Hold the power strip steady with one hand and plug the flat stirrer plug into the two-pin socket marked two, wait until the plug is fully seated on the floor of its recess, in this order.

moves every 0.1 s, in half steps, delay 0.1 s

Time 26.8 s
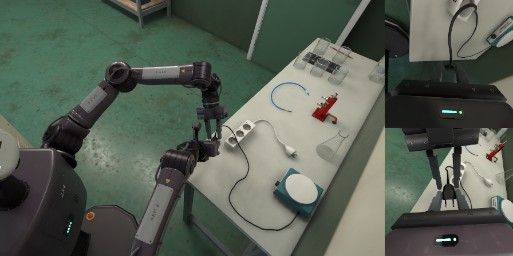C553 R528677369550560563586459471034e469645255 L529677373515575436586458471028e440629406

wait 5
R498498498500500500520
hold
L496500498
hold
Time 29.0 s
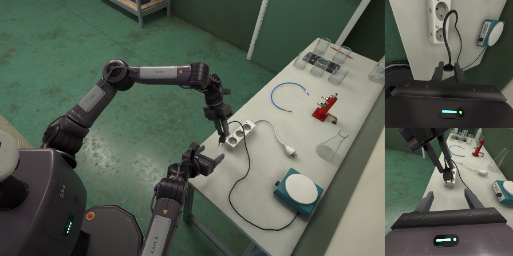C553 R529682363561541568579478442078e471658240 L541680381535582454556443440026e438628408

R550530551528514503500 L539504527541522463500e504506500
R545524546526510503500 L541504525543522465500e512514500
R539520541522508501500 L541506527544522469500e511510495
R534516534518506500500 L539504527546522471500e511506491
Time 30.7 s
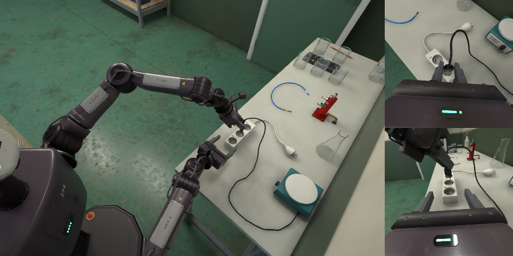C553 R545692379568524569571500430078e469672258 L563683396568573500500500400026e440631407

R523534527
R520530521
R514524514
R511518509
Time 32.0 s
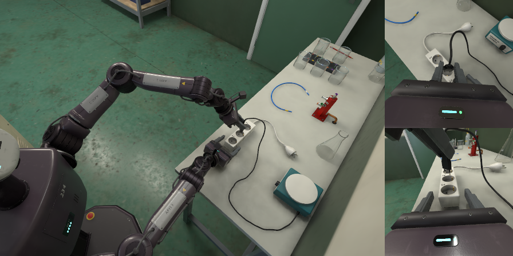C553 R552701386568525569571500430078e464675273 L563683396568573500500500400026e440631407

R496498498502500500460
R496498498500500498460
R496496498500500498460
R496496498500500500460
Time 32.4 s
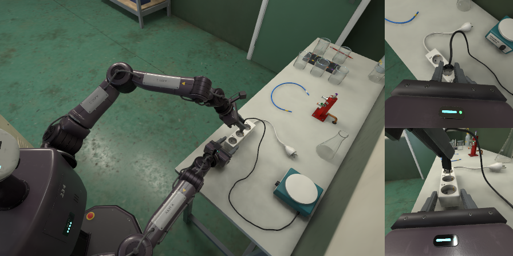C553 R552701386568524569571500430051e464675273 L563683396568573500500500400026e440631407

R497498496500500500490
R497498496500500500490
R499498496500500500490
hold
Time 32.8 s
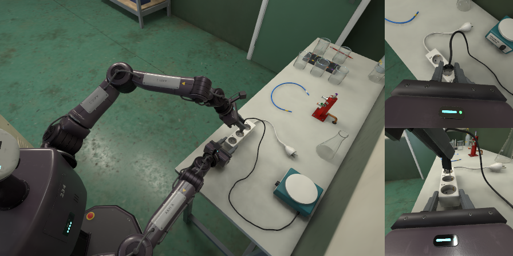C553 R552701386568524569571500430050e464675273 L563683396568573500500500400026e440631407

R496498498
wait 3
L498510500500500498500
L500522500
L500526500500500498500
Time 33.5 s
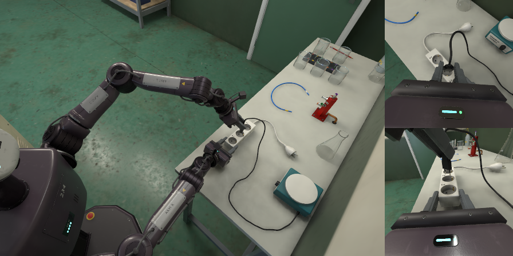C553 R552701386568524569571500430050e464675273 L563683396568573500500500400026e440631407

L500522498
L498520498
L498516498
L498514498
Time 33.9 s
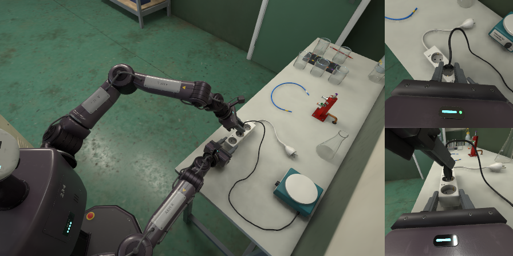C553 R552701386568524569571500430050e464675273 L563689396569572500500500400026e441634408

L496510500
L496504500
hold
hold
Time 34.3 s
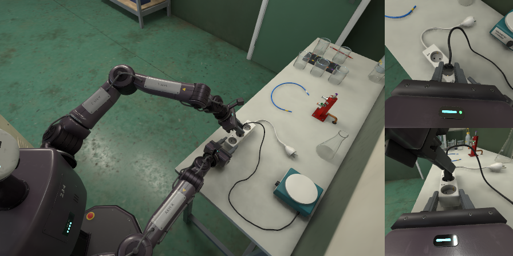C553 R552701386568524569571500430050e464675273 L563691396569572500499500400026e440635409

L498508500
L498516500
L496522500
L496528500
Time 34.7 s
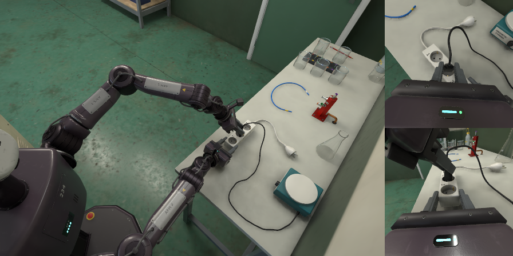C553 R552701386568524569571500430050e464675273 L564693396570572500499500400026e441635409

L496526500
L494528499
L496532500
L496534500
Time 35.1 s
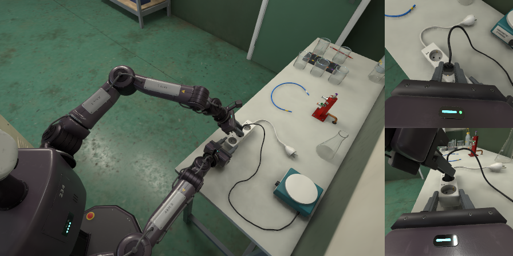C553 R552701386568524569571500430050e464675274 L563695396571571499499500400026e440637410

L496532501
L496534501
L496538501
L496540501
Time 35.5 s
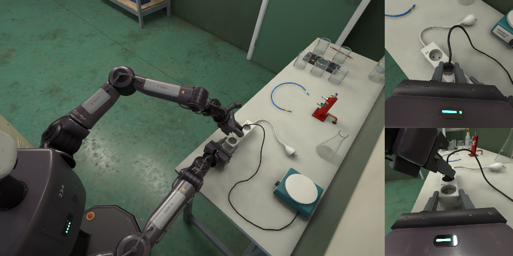C553 R552701386568524569571500430050e464675274 L563695396571570500499500400026e440637410

hold
hold
L498536502
L498528502
L498520500
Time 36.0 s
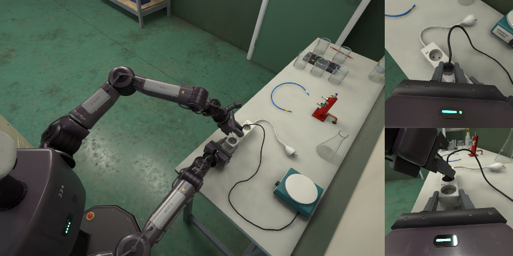C553 R552701386568524569571500430050e464675274 L563695396571570499499500400026e440637410

L498514500
L498510500
L498508500
L498506500
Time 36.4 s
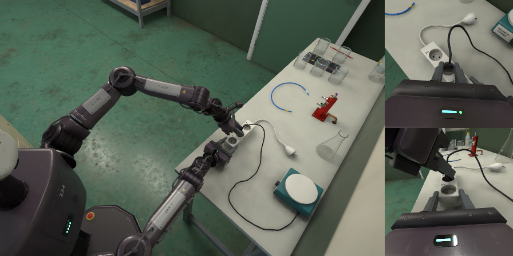C553 R552701386568524569571500430050e464675273 L564695396570572499499500400026e441637410

hold
hold
L498498498500500500500
hold
hold
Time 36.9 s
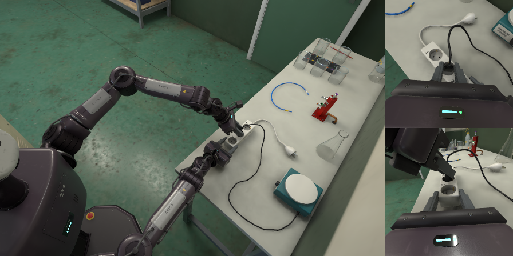C553 R552701386568524569571500430050e464675273 L564695396570572499499500400026e441637410

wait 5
R497498496500500500528 L496498498500500500524
hold
hold
hold
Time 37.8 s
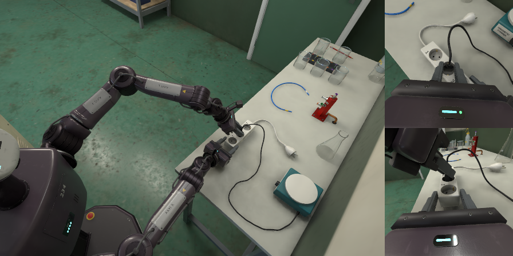C553 R552702386568524569571500430063e464675273 L563695396569572499499500400026e441637410

R498496498
hold
R493494493 L494492499
R480482479 L482474500502498500500
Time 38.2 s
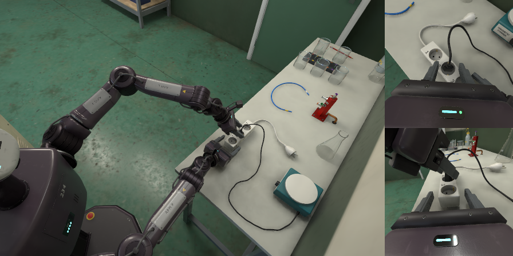C553 R552701386568524569571500430078e464675273 L563695396569572499499500400050e441637410

R468464466 L468454498
R463446461 L458434495
R464440465 L456424495
R470444470 L460430495
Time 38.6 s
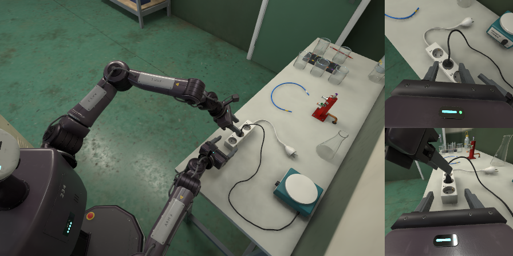C553 R546693379568524569571500430078e468673261 L557684396570572501500501400050e436633413

R477454477 L468448496
R488474486 L482470496
R495490495 L494488497
R498498498
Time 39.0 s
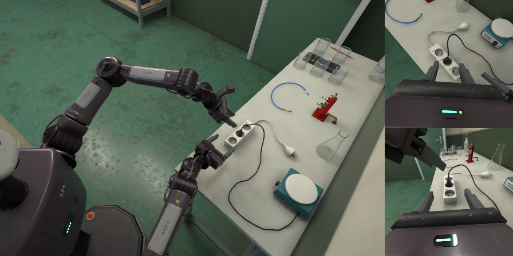C553 R542685375568524569571500430078e470670254 L551674395569572500500500400050e431630414

hold
hold
hold
hold
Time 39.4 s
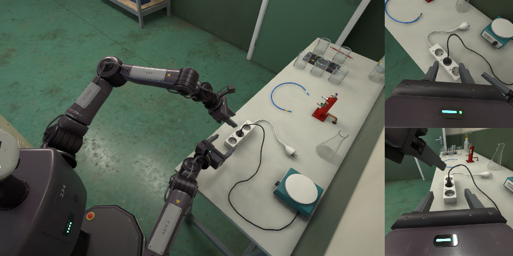C553 R542685375568524569571500430078e470670253 L551674396569572500500500400050e431630414

hold
hold
hold
hold
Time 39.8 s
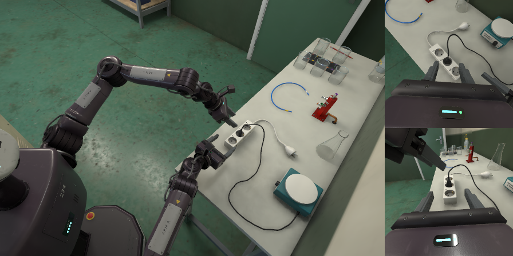C553 R542685375568524569571500430078e470670253 L551674396569572500500500400050e431630414

hold
hold
hold
hold
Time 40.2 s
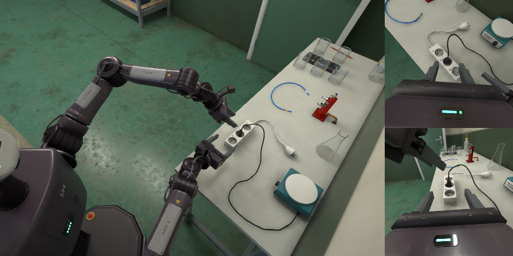C553 R542685375568524569571500430078e470670253 L551674396569572500500500400050e431630414

hold
hold
hold
hold
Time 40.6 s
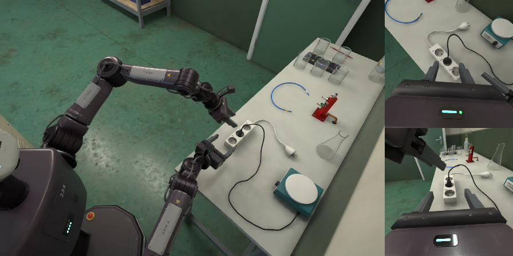C553 R542685375568524569571500430078e470670253 L551675396569572500500500400050e431630414

done
